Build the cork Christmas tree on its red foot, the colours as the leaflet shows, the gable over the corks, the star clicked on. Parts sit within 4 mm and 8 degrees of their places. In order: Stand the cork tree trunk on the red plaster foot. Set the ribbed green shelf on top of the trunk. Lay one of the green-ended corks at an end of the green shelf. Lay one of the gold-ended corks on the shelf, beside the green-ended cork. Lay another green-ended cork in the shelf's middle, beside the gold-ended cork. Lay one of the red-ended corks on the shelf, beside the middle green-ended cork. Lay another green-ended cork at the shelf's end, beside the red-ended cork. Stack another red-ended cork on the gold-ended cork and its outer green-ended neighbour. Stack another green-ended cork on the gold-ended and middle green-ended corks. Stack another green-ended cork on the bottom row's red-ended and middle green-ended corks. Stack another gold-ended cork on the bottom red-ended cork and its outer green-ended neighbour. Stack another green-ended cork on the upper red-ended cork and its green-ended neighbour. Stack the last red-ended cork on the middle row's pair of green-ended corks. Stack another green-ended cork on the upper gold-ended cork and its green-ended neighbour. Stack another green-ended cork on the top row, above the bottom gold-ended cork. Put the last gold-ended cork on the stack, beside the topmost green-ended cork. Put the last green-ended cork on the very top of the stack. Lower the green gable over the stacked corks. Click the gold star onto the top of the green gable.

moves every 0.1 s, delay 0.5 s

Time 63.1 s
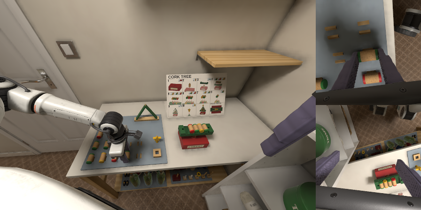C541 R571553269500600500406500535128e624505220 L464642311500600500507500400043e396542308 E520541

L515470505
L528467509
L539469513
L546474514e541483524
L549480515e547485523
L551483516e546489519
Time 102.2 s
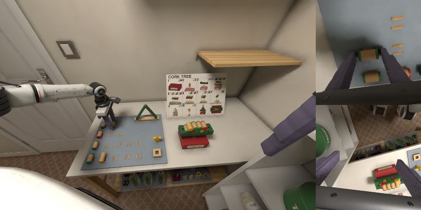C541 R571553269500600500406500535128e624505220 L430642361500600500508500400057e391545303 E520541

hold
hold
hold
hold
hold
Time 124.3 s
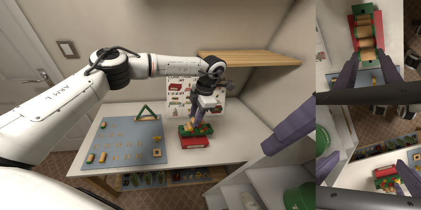C541 R571553269500600500406500535128e624505220 L547604336500600500508500400043e474531318 E520541

hold
hold
hold
hold
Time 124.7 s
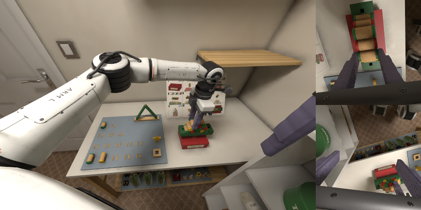C541 R571553269500600500406500535128e624505220 L547609336499600500507500400044e474533318 E520541

L499490500
L496480499
L480479495
L463484492500500500503
L452494490
L447503488
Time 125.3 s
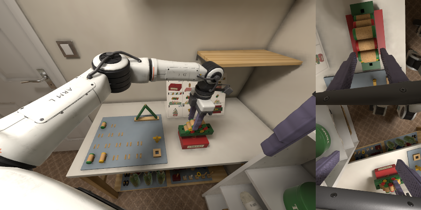C541 R571553269500600500406500535128e624505220 L547609336500600500507500400054e474533318 E520541

L446510488
L446512488
L446514488
L446515488
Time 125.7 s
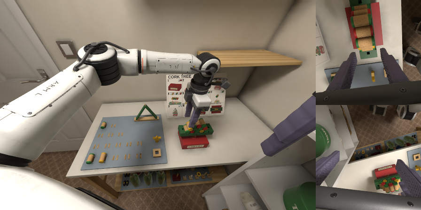C541 R571553269500600500406500535128e624505220 L536600333500600501507501400054e459527322 E520541

L447515487e450505490
L447514487e451505486
L447514488e451507482
L447514488e449508477
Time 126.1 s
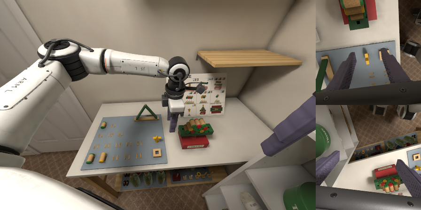C541 R571553269500600500406500535128e624505220 L515604329500600501507501400057e441528323 E520541

L447514488
L447514488
L447514488
L448514488
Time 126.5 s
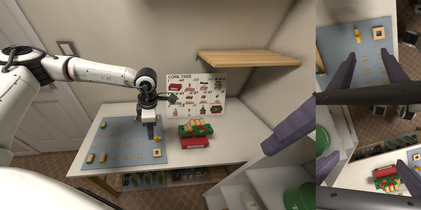C541 R571553269500600500406500535128e624505220 L492610324500600501507501400057e418531319 E520541

L448514488
L447514488
L447514488
L448515489
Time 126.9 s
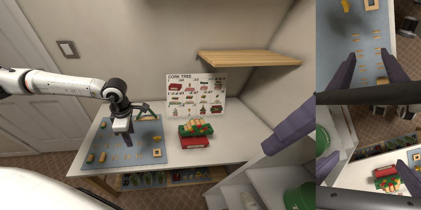C541 R571553269500600500406500535128e624505220 L466616318501600501507501400057e390537302 E520541

L451515489
L455516490e488507450
L466514493e494506465
L479512496
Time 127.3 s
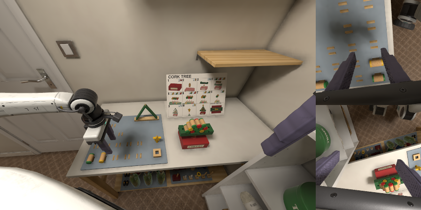C541 R571553269500600500406500535128e624505220 L446622313500600500507500400057e377542285 E520541

L490507498
hold
hold
hold
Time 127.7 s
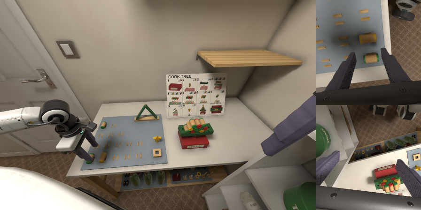C541 R571553269500600500406500535128e624505220 L425629308500600500507500400057e368546260 E520541

L500510500500499500500
L500521501
L500524501
L500521500
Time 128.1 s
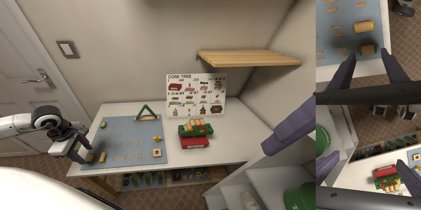C541 R571553269500600500406500535128e624505220 L419632307500600500507500400057e368547255 E520541

L500512500
hold
L500500500
L500500500500500500474
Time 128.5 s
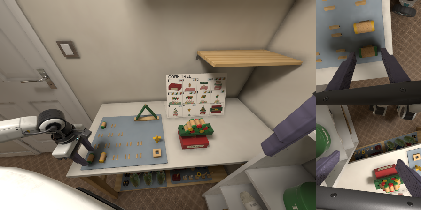C541 R571553269500600500406500535128e624505220 L419639308500600500508500400057e368546258 E520541

hold
hold
hold
hold
hold
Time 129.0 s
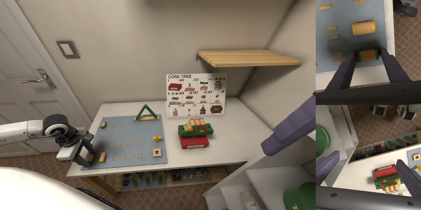C541 R571553269500600500406500535128e624505220 L419642308500600500508500400057e368546260 E520541

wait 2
L502490500
L506479501
L519473504
L533472507
L544474510
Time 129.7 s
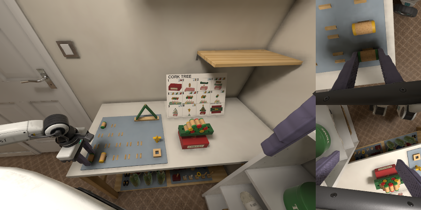C541 R571553269500600500406500535128e624505220 L419642308500600500508500400043e368546260 E520541

L549478511
L551481511
Re500500501 L552483511e530485556
L552485511e535482553
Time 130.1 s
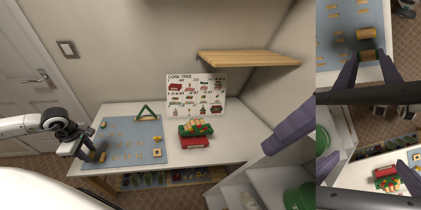C541 R571553269500600500406500535128e624505220 L425633309500600500508500400043e368546261 E520541

L552485511
L552486510
L552486511
L552486511
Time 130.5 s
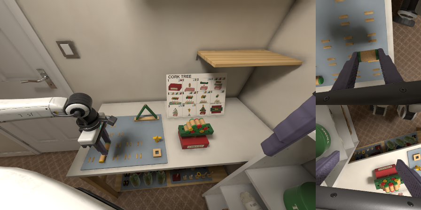C541 R571553269500600500406500535128e624505220 L449623314499600500508500400043e380541290 E520541

L552485511
L552485511e549489523
L552486511e548487518
L552486511
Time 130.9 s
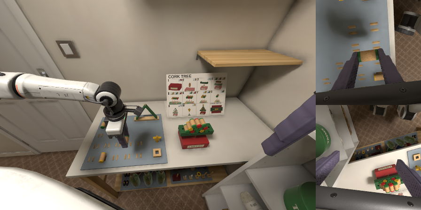C541 R571553269500600500406500535128e624505220 L469617318499600500508500400043e394535305 E520541

L552485512
L552485512
L552486511
L552486511
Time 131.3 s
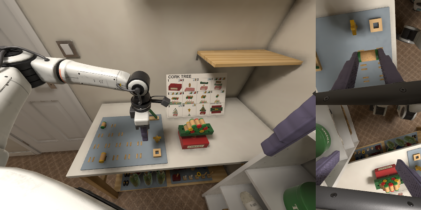C541 R571553269500600500406500535128e624505220 L494610323499600500508500400043e421529320 E520541

L552486511
L552486511
L552488511
L551492512
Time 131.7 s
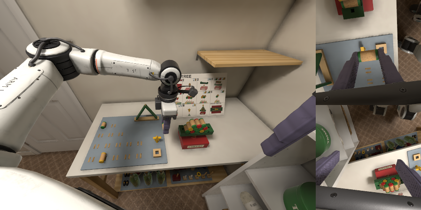C541 R571553269500600500406500535128e624505220 L514604328499600500508500400043e438527323 E520541

L547496511
L534502508
L520507506
L508506504
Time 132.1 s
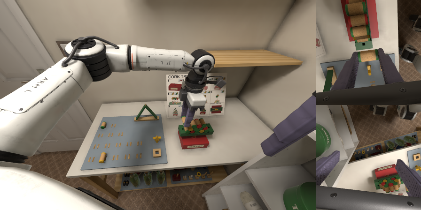C541 R571553269500600500406500535128e624505220 L540597333499600499508499400043e467527320 E520541

L502503502
hold
hold
L499505501
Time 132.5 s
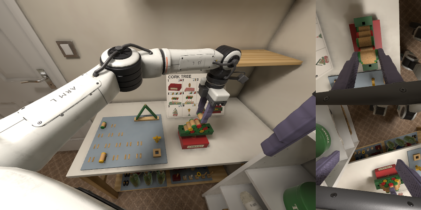C541 R571553269500600500406500535128e624505220 L556598336499600500508500400043e485530313 E520541

L500510501
L500512501
L500510500500501500511
L500505500
